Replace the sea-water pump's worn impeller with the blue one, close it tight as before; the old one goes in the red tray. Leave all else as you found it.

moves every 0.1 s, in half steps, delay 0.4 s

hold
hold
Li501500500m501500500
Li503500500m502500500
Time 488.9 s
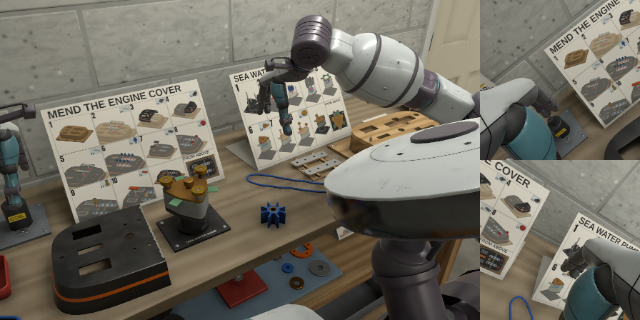C530 R523603483500600500461500592119t521486652i530630654m506630655e640594451 L387603411500600500540500408119t522514652i530370654m506370654e389619298

Li503500500m503500500
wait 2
Li501500500
hold
Li500501501
R515498503 L513500503500506500500t500497501i500506501m500504500
R536498507 L533502509500516500500t500493501i500510501m500507500
R564496511 L557504517502526500500t500490501i500510500m500510500
R585494515 L574504523502534500500t500490500i500506498m500510500
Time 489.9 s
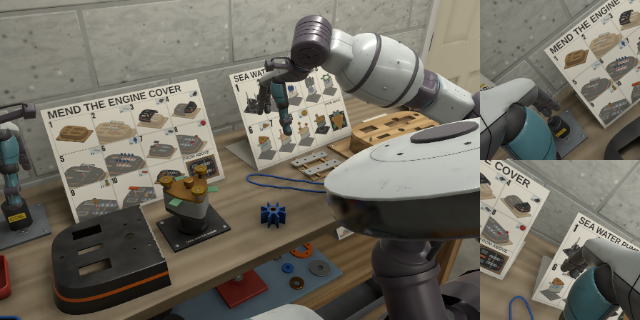C530 R523603483500600500461500592119t521486652i530630654m506630655e640594451 L387603411500600500540500408119t522514652i534370654m509370654e389619298

R597490516e583504466 L588504528500542500500t500490500i500506499m500511500
R602490519e584504462 L592506530500544500500t500490500i500507500m500511500
R604490519e583506458 L594506529502544498500t500489500i500509500m500511500
R604492519e577508457 L594506529502546498500t500489500i500510500m500511500
R604490517e574506454 L594506529502546498500t500489500i500511500m500510500e513520561
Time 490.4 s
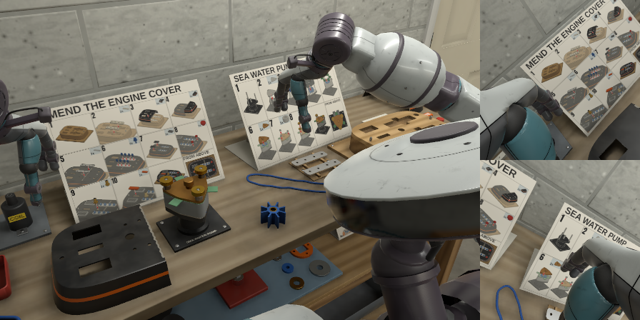C530 R541601486500600501461499592119t521486652i530630654m506630655e655596446 L403604416500600501514501401095t522500653i533385654m509384654e390622304

R602492519e570506453 L594506531502546498500t500489500i500511500m500511500e516518564
R602490519e567504451 L593504532502546498500t500490500i500511500m500511500e518516568
R604494519e563506450 L594508529500546498500t500491500i500505500m500505500e519516572
R602492517e561504448 L592506530500544498500t500498500i500505500m500504500
R600492518 L588506528502542498500t500498500
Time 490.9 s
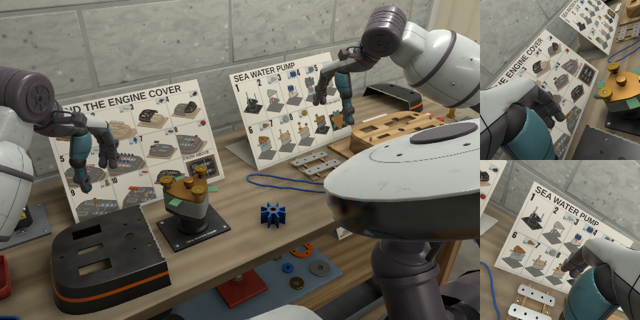C530 R569599491499600501461499592119t521486652i530630654m506630655e676598434 L429605424501600503472503404062t522483653i533401655m509401654e393627319

R587492514 L575502525502536498500t500498500
R568494512 L559504518500528500500t501486498i500507499m500507498
R540496508 L535504511500518500500t500499500i501500500m500501500
L513502505i500499500
R500500500 Lt499506501
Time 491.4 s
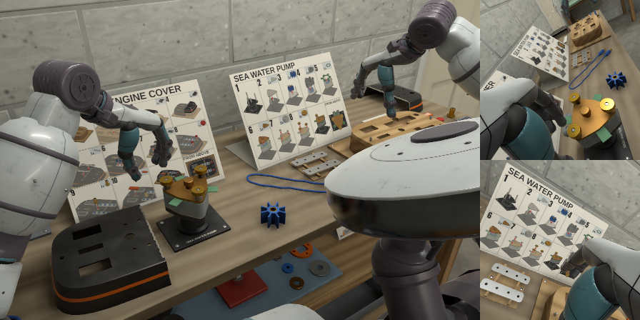C530 R595597496500600500461499592119t521486652i530630654m506630655e692600420 L453606432502600503437504422046t522476653i533410655m509409654e399630338

Li500499500
R500500500
Le491486488
Le482468473
Le476452462
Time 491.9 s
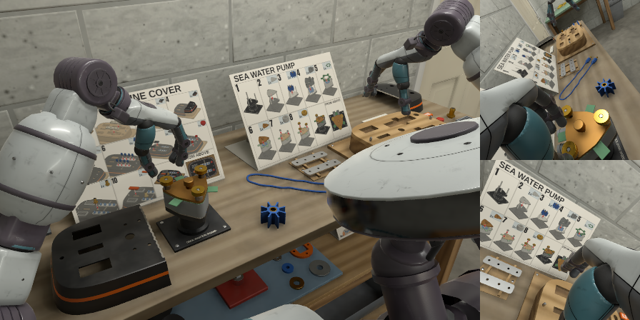C530 R601596497500600500461499592119t521486652i530630654m506630655e694600418 L457607434503600503431504428044t521474653i533410654m509410654e401631343

L500500498e478452462
Le480450463
Le482450465
Le485450466
Le487450468
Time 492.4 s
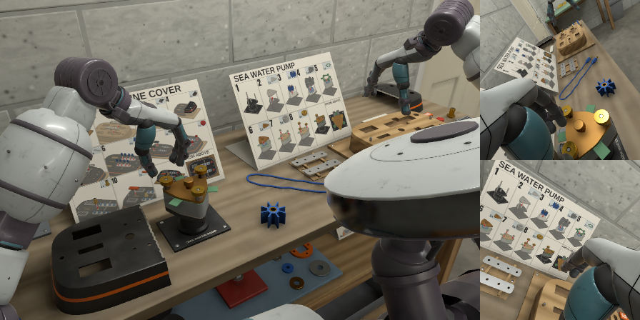C530 R601596497500600500461499592119t521486652i530630654m506630655e694600418 L457607433502600503431504428044t521475653i534410654m509410654e397622336

Le489450470
L500500500e492452473
Le492456471
Le495456477
Le497454478
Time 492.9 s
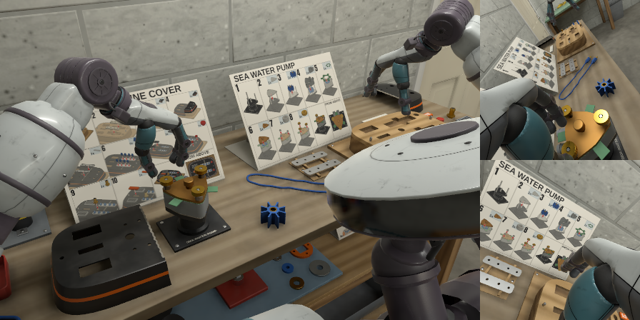C530 R601596497500600500461499592119t521486652i530630654m506630655e694600418 L457607434502600503431504428044t521475653i534410654m509410654e393608328

Le497456474
Re502502500 Le499458478
Re502502500 L500502500e500458480
Re502498500 L500500500e501462484
Le499482488
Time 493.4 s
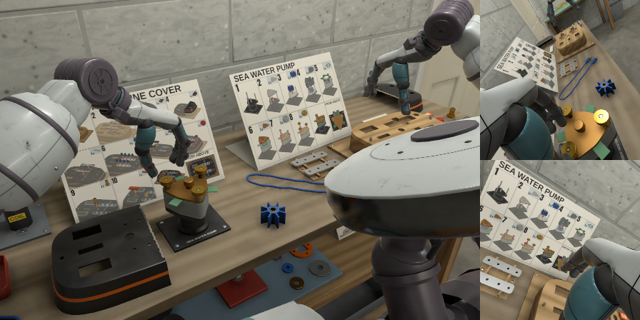C530 R601596497500600501461499592119t521486652i530630654m506630655e694600418 L457607434502600503431504428044t521475653i534410654m509410654e392596321

hold
hold
hold
hold
L496516501
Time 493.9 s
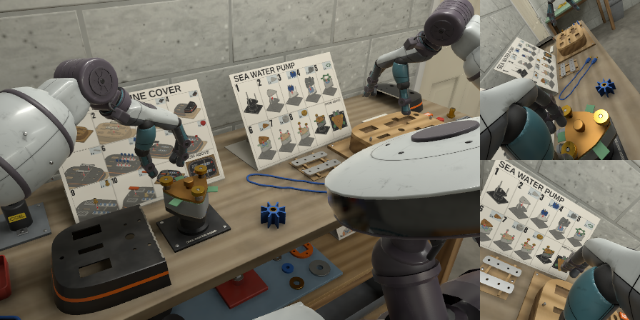C530 R601596497500600501461499592119t521486652i530630654m506630655e694599418 L457607434503600503431504428044t521475653i534410654m509410654e392589318

L492532502
L492536502
L494530501
L498526500e496506493
L500524500e496502491
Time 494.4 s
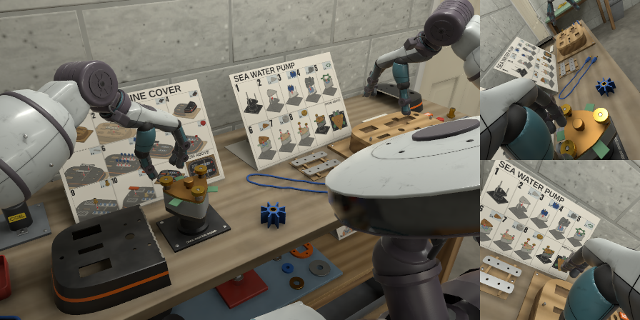C530 R601596497500600501461499592119t521486652i530630654m506630655e694599418 L457610434503600503431504428044t521475653i534410654m509410654e391590317

L502514500
L500504500
hold
hold
Lt500497500i500501500m500502500
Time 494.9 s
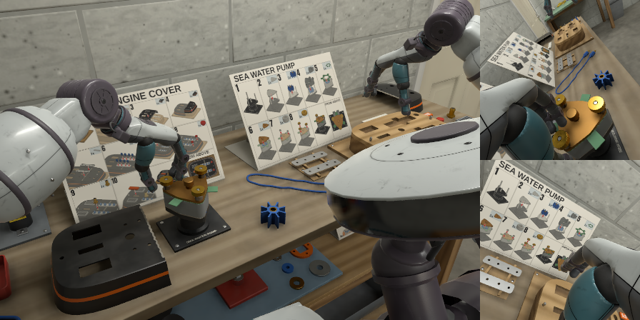C530 R601596497500600500461499592119t521486652i530630654m506630655e694600418 L456617434503600503431504428044t521475653i534410654m509410654e391592316

Lt500494500i500505500m500505500
Lt500491500i500508500m500508500
Lt500489500i500510500m500510500
Lt500489500i500511500m500511500
Lt500500499i500500499m500501499
Lt501494497i499502498m500503497
Lt502483493i498506497m500507495
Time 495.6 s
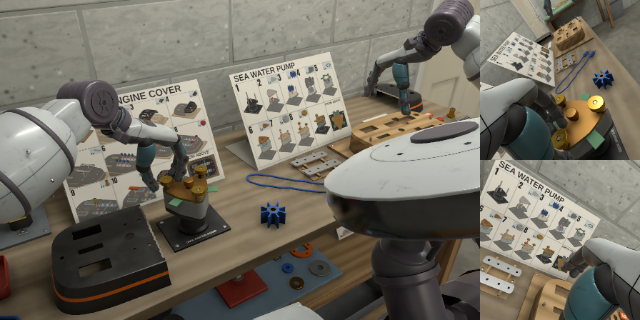C530 R601596497500600500461499592119t521486652i530630654m506630655e694600418 L456617434503600503431504428034t522469653i534415655m509415654e391592316

L500500498500494500500t502477492i498511497m499511495
L500500498500470500500t501482494i499510497m499510496
L500498498500444500500t501488496i499508498m500509497
L500498498500428500500t501486496i499509498
L500500500500422500500t502482494i498511497m500511496e501474484
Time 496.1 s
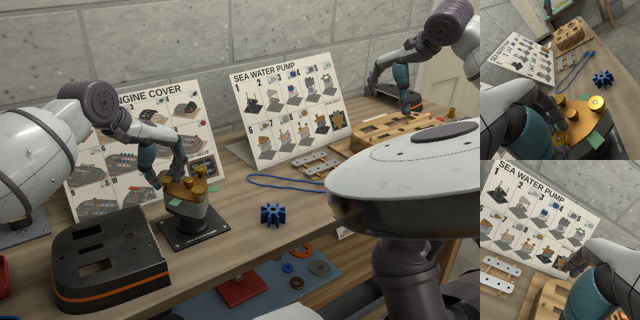C530 R601596497500600500461500592119t521486652i530630654m506630655e694600418 L456617434503600503432504427020t522460652i533420654m509419654e391592316

L500500500500420502500t502479493i498512497m499513496
L498500498500424502500
L498500498502450502500m499512496
hold
L496500499
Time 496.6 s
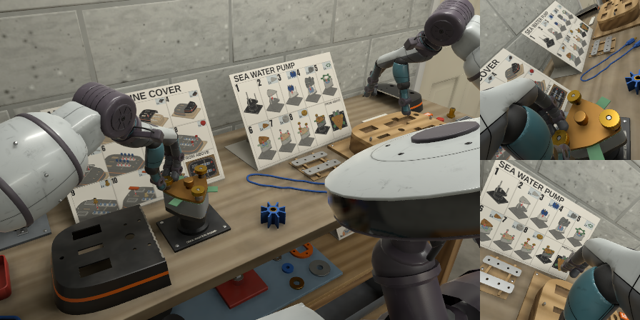C530 R601596497500600500461499592119t521486652i530630654m506630655e694599418 L456617434501600504482504402020t522460652i534420654m509420654e391587312

hold
L500500500500500500500
hold
L498500498
hold
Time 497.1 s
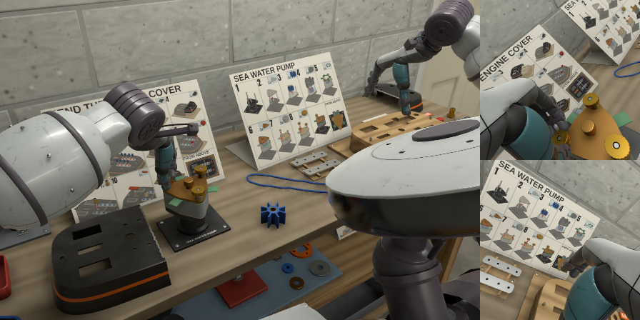C530 R601596497500600500461499592119t521486652i530630654m506630655e694599418 L457617434500600505511505401019t523460652i534420654m509421654e391585314

L500500500
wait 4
Lt500479493
hold
hold
hold
Lt500487496i499507498m500506498
L496500499t500498500i500501500m500501500
L496500499498500500500t500501500i500499500m500499500
L496500499
Lt499501500i499500500
Li500499500m500499500
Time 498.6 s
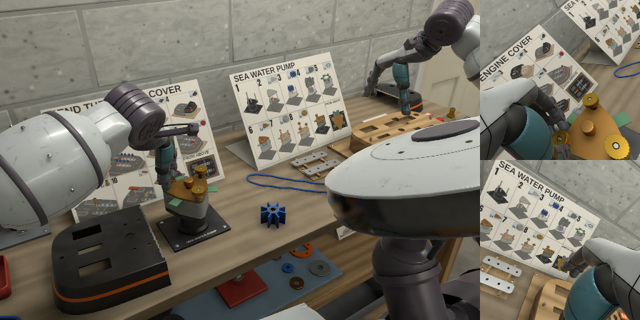C530 R601596497500600500461499592119t521486652i530630654m506630655e694599418 L457617434500600505511505401021t522461652i534420654m508420654e391585314

Lt500504500i500497500m500496500
Lt500509500i500492499m500492500
Lt499512500i499488499m500490500
Lt499513501i499488500m500489500
Lt500511501i500492501m500490500
